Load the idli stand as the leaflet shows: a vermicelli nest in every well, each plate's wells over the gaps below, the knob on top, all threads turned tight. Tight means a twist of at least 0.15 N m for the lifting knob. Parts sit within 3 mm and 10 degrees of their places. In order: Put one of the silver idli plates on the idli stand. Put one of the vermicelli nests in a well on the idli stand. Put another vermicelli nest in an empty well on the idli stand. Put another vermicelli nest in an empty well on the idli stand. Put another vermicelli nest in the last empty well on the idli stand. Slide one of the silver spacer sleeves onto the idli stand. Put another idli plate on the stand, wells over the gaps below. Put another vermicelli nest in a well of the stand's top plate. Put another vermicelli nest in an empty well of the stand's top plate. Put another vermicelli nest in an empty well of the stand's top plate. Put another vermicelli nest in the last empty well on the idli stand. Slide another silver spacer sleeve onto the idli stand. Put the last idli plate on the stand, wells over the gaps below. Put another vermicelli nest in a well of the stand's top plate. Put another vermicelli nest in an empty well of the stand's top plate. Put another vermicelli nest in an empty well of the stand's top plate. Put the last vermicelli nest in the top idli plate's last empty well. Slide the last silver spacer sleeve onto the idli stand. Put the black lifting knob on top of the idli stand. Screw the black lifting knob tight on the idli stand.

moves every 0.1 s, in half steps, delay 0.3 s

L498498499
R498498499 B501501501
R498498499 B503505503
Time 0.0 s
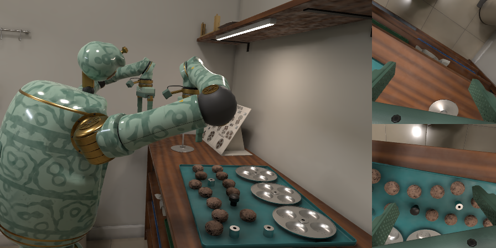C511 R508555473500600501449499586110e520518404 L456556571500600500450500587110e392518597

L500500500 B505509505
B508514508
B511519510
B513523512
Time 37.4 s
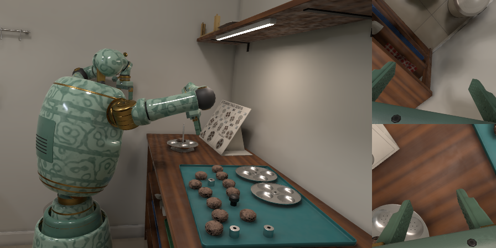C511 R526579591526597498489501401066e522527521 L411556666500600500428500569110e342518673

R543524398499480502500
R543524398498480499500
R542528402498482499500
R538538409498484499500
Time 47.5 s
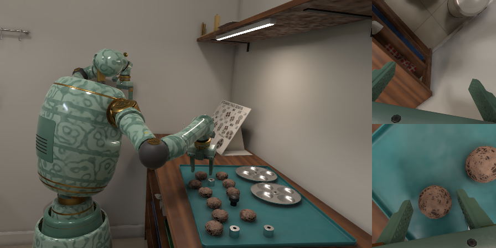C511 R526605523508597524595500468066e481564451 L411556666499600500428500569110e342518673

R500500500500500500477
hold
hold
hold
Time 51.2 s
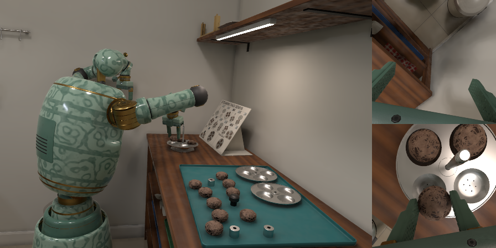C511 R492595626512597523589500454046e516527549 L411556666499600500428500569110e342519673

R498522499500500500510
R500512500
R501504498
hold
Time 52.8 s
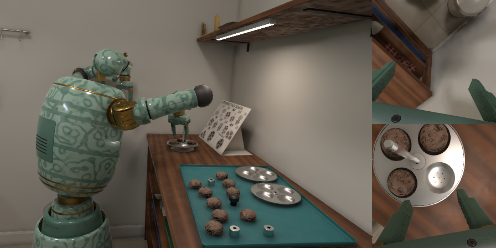C511 R502589610512596523588500453066e520525534 L411556666500600500428500569110e342519673

R551502400498504499500e487518385
R552502399e482526388
R553502399498504499500e475538390
R554502397e465544393
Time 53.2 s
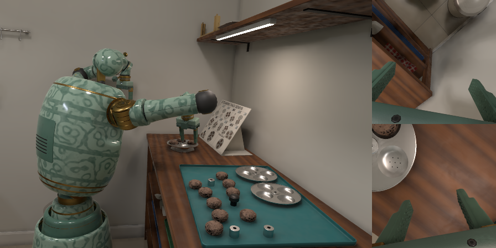C511 R514589589513596523587500451066e522528510 L411556666500600500428500569110e342518673

R552502397498502501500
R553502399498504499500
R553502399498504499500
R553502399498504499500
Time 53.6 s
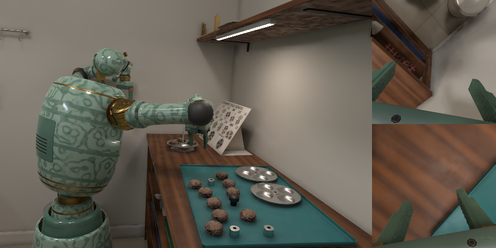C511 R525590568513596523586500449066e517536486 L411556666500600500428500569110e342518673

R553502399
R553502399498504499500e453552455
R553508401
R549518406
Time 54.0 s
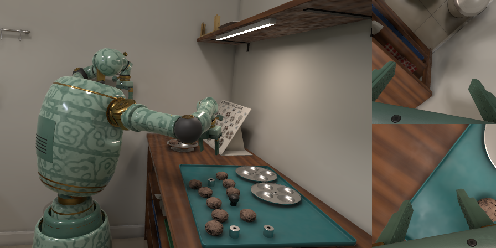C511 R536590547514596523585500447066e507547469 L411556666500600500428500569110e342518673

R535534433498502499500
R517542463
R507530485498502499500
hold
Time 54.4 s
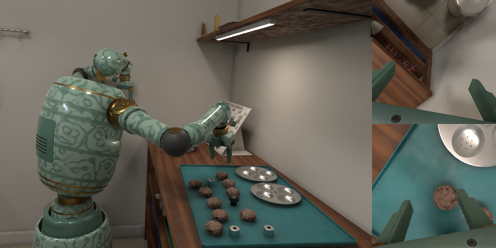C511 R546593528514596523584501446066e497557460 L411556666500600500428500569110e342518673

hold
hold
R499514502
R501528502e499510502
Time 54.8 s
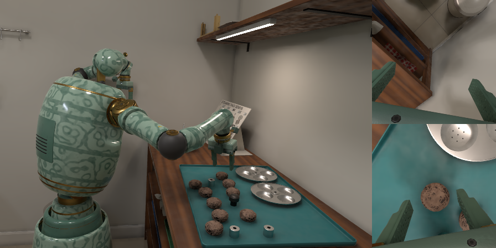C511 R548598525514597522584500445066e495558458 L411556666499600500428500569110e342518673

R499532502
R499528502
R498524499
R498520499
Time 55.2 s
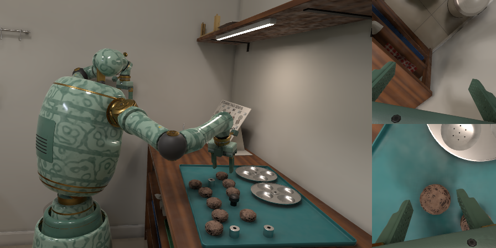C511 R548602525514597522584500445066e495559458 L411556666499600500428500569110e342518673

R498512499
R500504500500500500500
hold
R501498498500500500477
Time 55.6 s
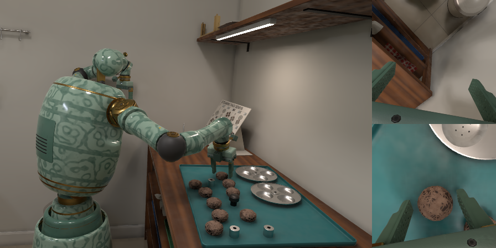C511 R548607526514597522584500445066e494560458 L411556666499600500428500569110e342518673

hold
R498498499
hold
hold
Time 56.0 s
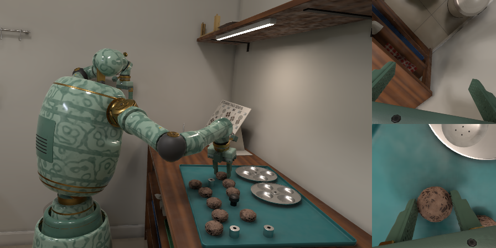C511 R548607525514597522584500445048e494560458 L411556666499600500428500569110e342518673

R500500500500500500496
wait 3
R498476499
R496452505
R486438527
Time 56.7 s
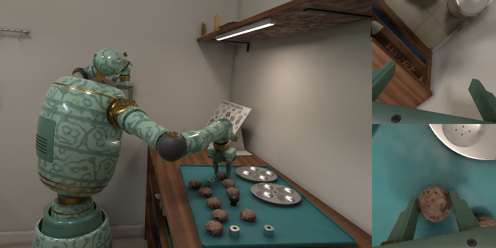C511 R548607526514597522584500445046e494560458 L411556666499600500428500569110e342518673

R474438553
R463458574
R456482589500498500500
R455494595
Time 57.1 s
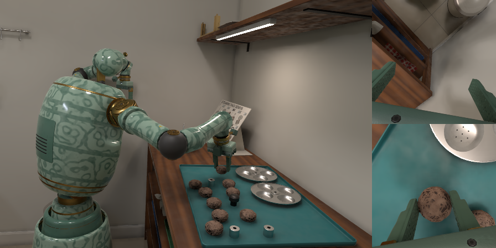C511 R547599528515597522584500445046e496558459 L411556666499600500428500569110e342518673

R453496592502498501500
R453496594502498501500
R453496594502498501500e546444570 Le500502500
R452496596502498501500
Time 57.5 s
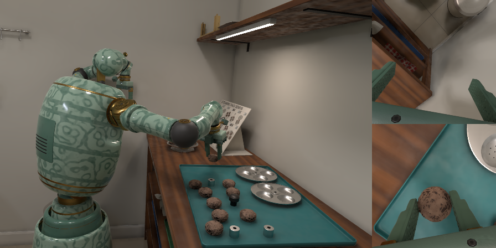C511 R538593545515597521584499446046e505549467 L411556666499600500428500569110e342518673

R455494593502498501500
R453496594502498501500
R453496594
R452496596502498501500e521464603
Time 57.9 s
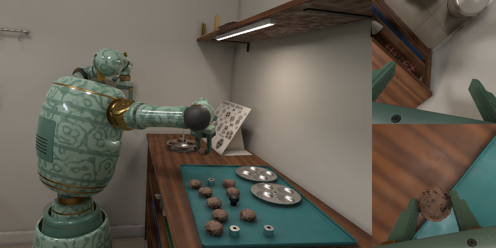C511 R529592566514597521584499447046e515538482 L411556666499600500428500569110e342519673

R455496595e513466602
R455494595502498501500
R456496591
R463496574502498499500
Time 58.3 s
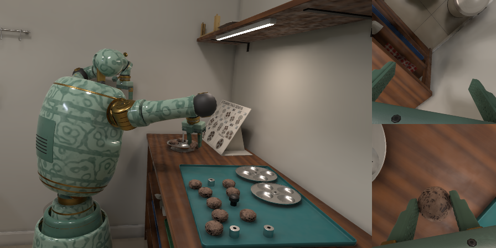C511 R519592586514597521585499447046e521529503 L411556666499600500428499569110e342518673

R473496555
R487496529502498501500
hold
hold
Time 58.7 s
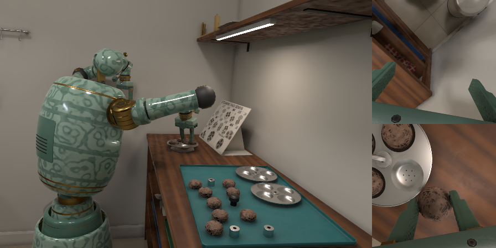C511 R509591604513597521586499448046e522525524 L411556666499600500428500569110e342518673

hold
R499508518
R499516539
R500524550
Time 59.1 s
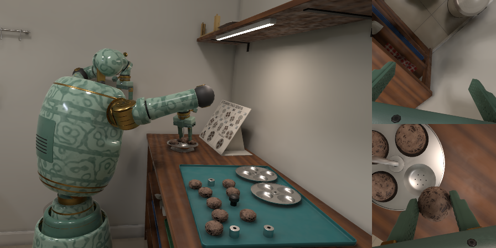C511 R508591608513597522586500449046e521525528 L411556666499600500428500569110e342518673

R501526546502500499500
R499524531
R498522514
R499522504
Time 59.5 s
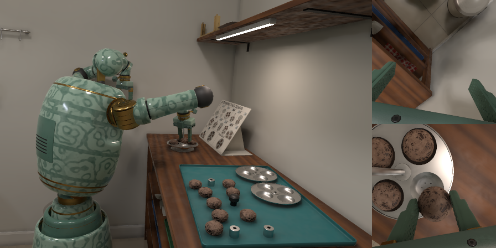C511 R508594615513597521586500449046e521526535 L411556666499600500428500569110e342518673

R500522500500500500510
R501514498
hold
hold
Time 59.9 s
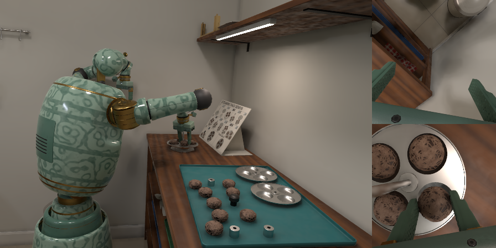C511 R508599619513597522586500449046e520530540 L411556666499600500428500569110e342518673

hold
hold
R500472500
R502448494500500500486
R514438469502502499500
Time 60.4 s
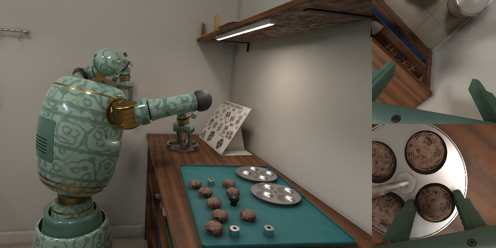C511 R508601619513597522586500449056e520531540 L411556666499600500428500569110e342518673

R525448437505502497500
R536470415505500497500e511488401
R542490402505500497500e505502387
R543500398505502497500
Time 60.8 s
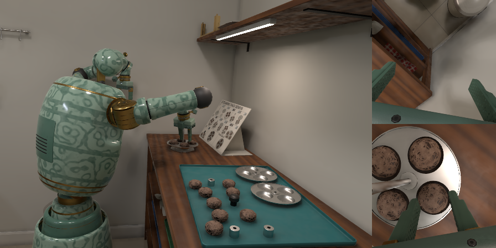C511 R509593616514596523586500449042e521526536 L411556666500600500428500569110e342518673

R542502396505502497500
R541504393503502497500
R540504395504500495500
R536504394506500495500
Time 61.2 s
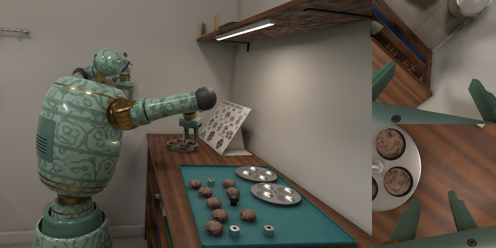C511 R517589597516595528585501448042e522527512 L411556666500600500428500569110e342519673

R532502393506502495500
R529502392505502497500
R525504390503502497500
R521504389504502495500
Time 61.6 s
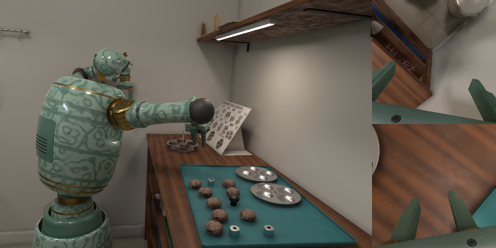C511 R526590575519593532585500448042e517536486 L411556666500600500428500569110e342519673

R517502390504502495500e412586423
R513502389505502497500
R509504388505502497500
R509504388503502497500
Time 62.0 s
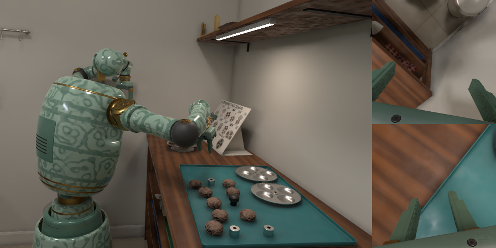C511 R531590552522591536585500447042e502553464 L411556666500600500428500569110e342519673

R509504388503502497500e408542466
R508510390503502497500
R506520397504502495500
R504534426503500497500
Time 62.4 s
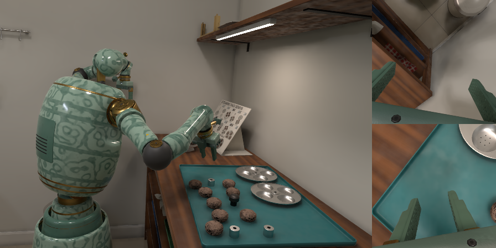C511 R534591529525589539584501446042e482567452 L411556666500600500428500569110e342519673

R501542461e463518497
R502532486
R501512496
hold
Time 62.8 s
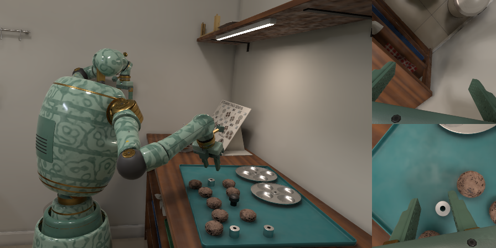C511 R535595509528586542584500445042e464573447 L411556666500600500428500569110e342518673

hold
R499512498
R499524498
R499528498
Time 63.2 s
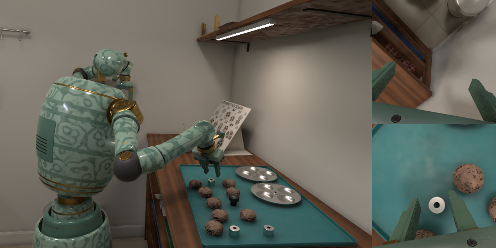C511 R535599507527586542584500445042e462574447 L411556666500600500428500569110e342519673

R499524498
R499524498e493512504
R501522498e493514504
R500514500
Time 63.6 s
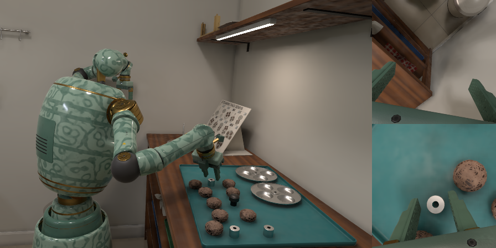C511 R535603507527587542584500445042e461575447 L411556666499600500428500569110e342519673

hold
hold
R498498499500500500480
hold
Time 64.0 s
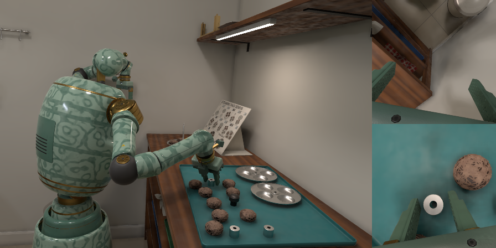C511 R535608507527586542584500445042e460578448 L411556666499600500428500569110e342518673

hold
hold
hold
R500498500500500500494
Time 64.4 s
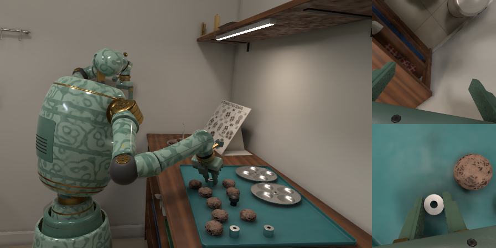C511 R535608507527587542584500445026e460577448 L411556666499600500428500569110e342518673

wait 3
R500476500
R498450506
R495432530e534482500
R493428556
R492444581
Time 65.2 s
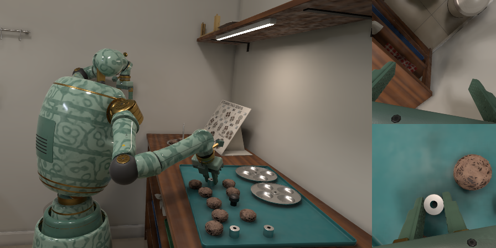C511 R535606507527587542584500445026e460577448 L411556666499600500428500569110e342519673

R489464597500500500500e576478519
R487476605e582480527
R489476605e588472535
R488476603e587460539
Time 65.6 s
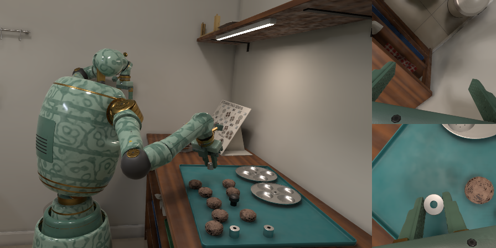C511 R534593518527587541583500445026e471572449 L411556666499600500428500569110e342518673

R485476604
R483476604
R483476604502500499500
R479478604
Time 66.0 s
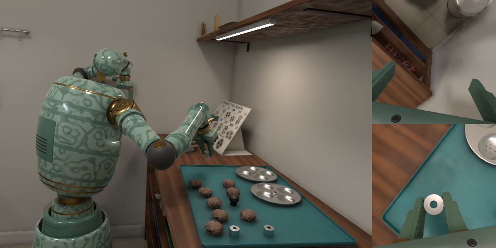C511 R531588540527587541583500445026e489565456 L411556666499600500428500569110e342518673

R475478603
R472476600
R467476601
R466476600
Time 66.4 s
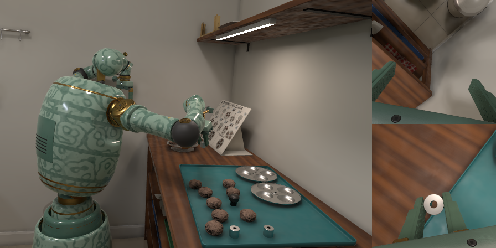C511 R528583562528587541583499445026e507547469 L411556666499600500428499569110e342518673

R463476602
R459476600
R458476598
R456474597
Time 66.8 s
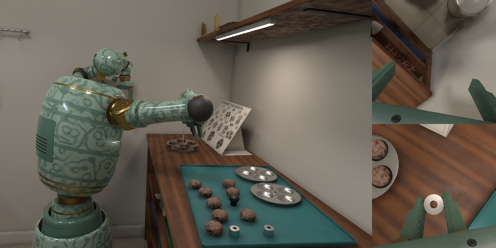C511 R521578583528587541583500445026e517530490 L411556666499600500428499569110e342518673

R456474597
R456476597
R459476594e478470600
R467480576
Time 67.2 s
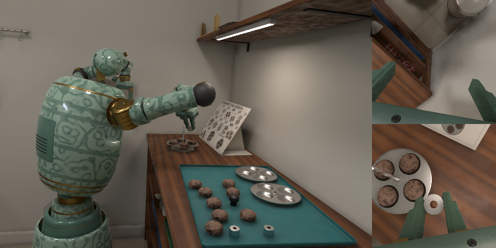C511 R512573604528587541583500445026e520520514 L411556666499600500428499569110e342518673

R475484555
R487490529
hold
hold
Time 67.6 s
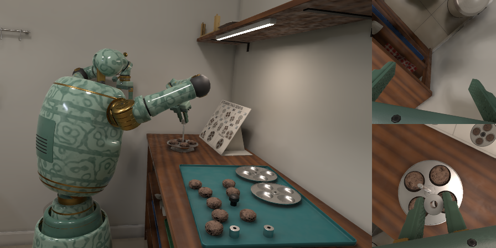C511 R504569623527587541583500445026e516514534 L411556666499600500428500569110e342518673

hold
R500500500
R501500502
R505500506
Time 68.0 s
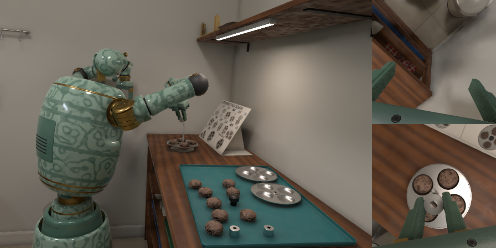C511 R502568627527587542583500445026e515514538 L411556666499600500428500569110e342518673

R506500508
R506500508
R504500507
R504500507
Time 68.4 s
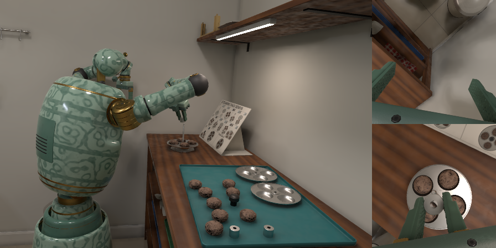C511 R503568628527587542583500445026e515514539 L411556666499600500428500569110e342518673

R504500507
R506500508
R504502507
R505504506
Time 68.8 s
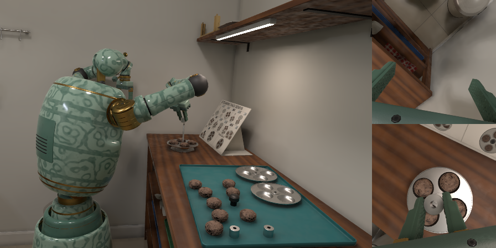C511 R504568630527587542583500445026e515515540 L411556666499600500428500569110e342519673

R501504502
R500506500
R498508499
R500508500
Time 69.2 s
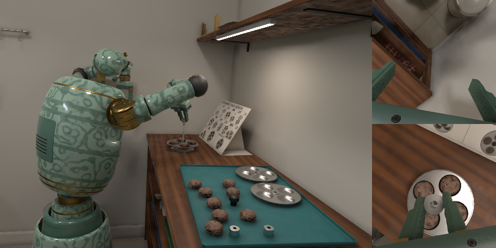C511 R505569631527587542583500445026e515515541 L411556666499600500428500569110e342518673

R500504500
hold
hold
R499520498
